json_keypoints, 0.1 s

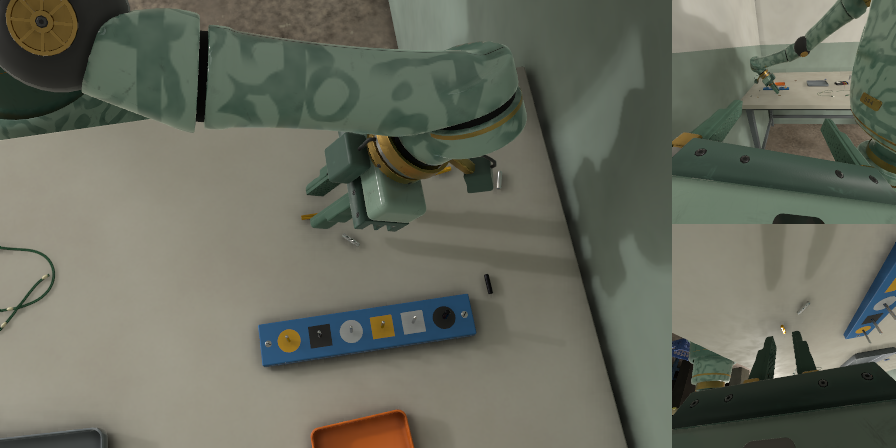R 362 -513 34, -56 7 -83, -13 -99 0, 24. L 358 108 234, -7 -99 -8, -96 9 -26, 110. Camera 325 -744 658, 7 31 -95, 96 -27 -2
{"right": {"points": [429.0, -521.4, 133.2, 365.1, -491.3, 33.8, 359.4, -534.9, 33.9]}, "left": {"points": [367.2, 227.5, 243.2, 295.8, 114.1, 216.9, 421.0, 102.2, 250.1]}}

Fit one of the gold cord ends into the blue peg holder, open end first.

{"right": {"points": [423.5, -521.9, 119.0, 359.9, -491.3, 19.5, 353.9, -534.9, 19.6]}, "left": {"points": [367.1, 227.2, 243.3, 295.8, 113.9, 217.0, 420.9, 102.0, 250.2]}}
